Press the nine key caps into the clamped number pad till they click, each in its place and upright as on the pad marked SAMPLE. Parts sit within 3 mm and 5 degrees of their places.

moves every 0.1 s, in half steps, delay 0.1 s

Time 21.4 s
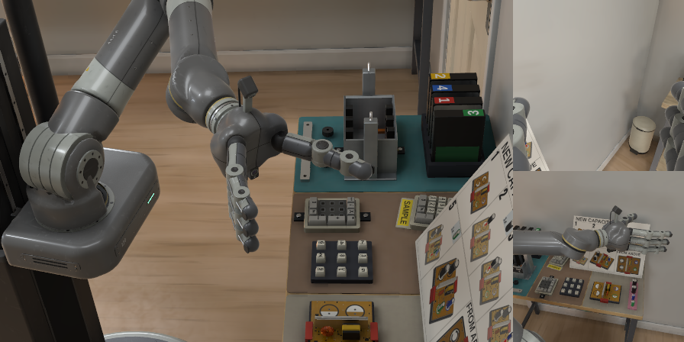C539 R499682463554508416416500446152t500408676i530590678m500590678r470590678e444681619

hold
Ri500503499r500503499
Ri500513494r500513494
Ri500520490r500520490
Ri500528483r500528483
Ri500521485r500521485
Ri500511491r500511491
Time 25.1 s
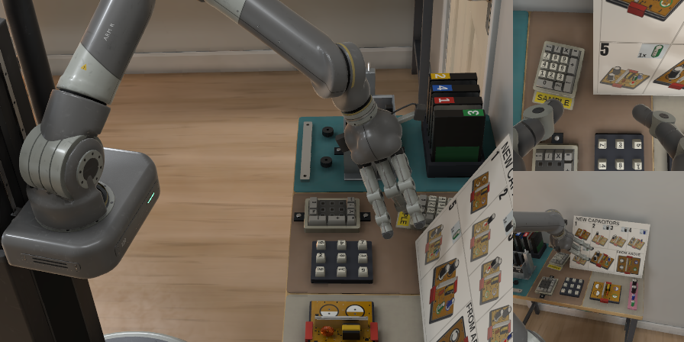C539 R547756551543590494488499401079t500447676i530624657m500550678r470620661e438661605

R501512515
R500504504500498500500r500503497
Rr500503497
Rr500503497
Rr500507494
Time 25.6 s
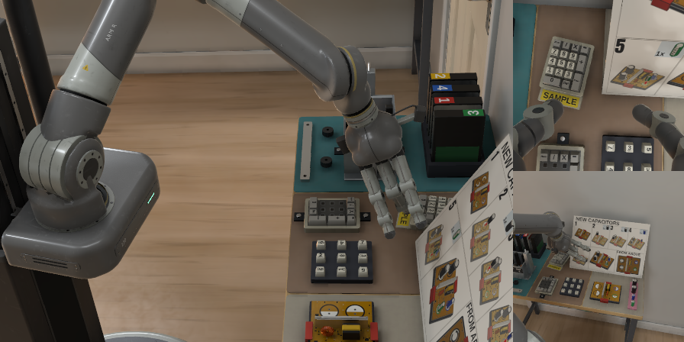C539 R547759555542591496492500400080t500447676i530624657m500550678r470618663e439661606

hold
R499498496503506501500t500508500m500492500e500508506
R495496493507516502500t500512500m500488500r500503497e503510509
R492498490511526502500t500512500m500488500e505510509
R486504484515534505500t500512500m500488500e509512507
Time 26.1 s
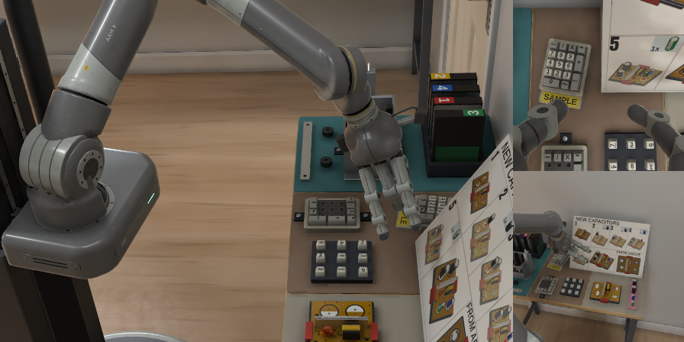C539 R546759554541591496483503401064t500455676i530624657m500542678r470624657e439662606

R481508477518540508500t500512500m500488500e515518505
R480508475519542510500t500512500m500488500
R480512473517542513500t500512500m500488500
R480514473514540514500t500513500m500489500
R480516473514540514500t500504499m500495499r500499501
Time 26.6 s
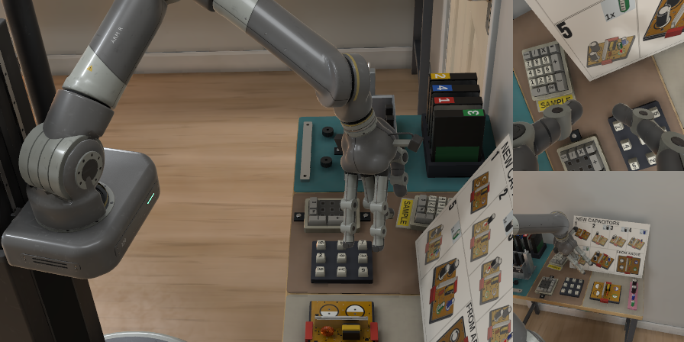C539 R541761548531595497447515417030t500471676i530624657m500525678r470625657e443667608

R480516475514542514500t500510497i500495504m500486495r500495505
R480518473512544515500t500502499i500500499m500498499r500500501
R480522473510542516500t500508498i500497502m500490497r500497502
R480524473510542516500t500500502i500503497m500504503r500502498
R480524473507542514500t500502500i500501500m500497500r500501499
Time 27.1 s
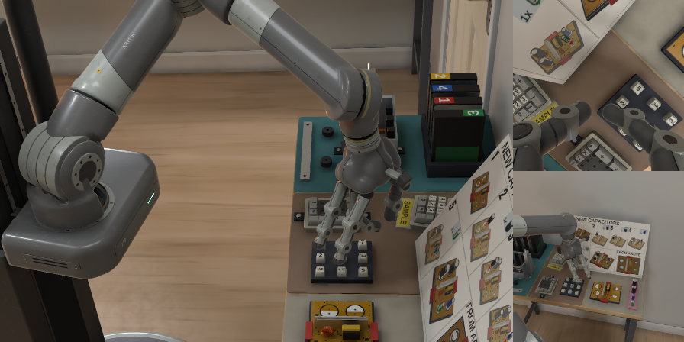C539 R535767541517599498416514447010t500480674i530622659m500514675r470620661e451673607

R480526473506544515500t500509497i500497503m500487495r500501499
R478526476506544515500t500499500i500501499m500504501r500505496
R480528475505542513500
R480528475503542509500t500495502m500511504r500505496e527540499
R485526482503540508500r500504496
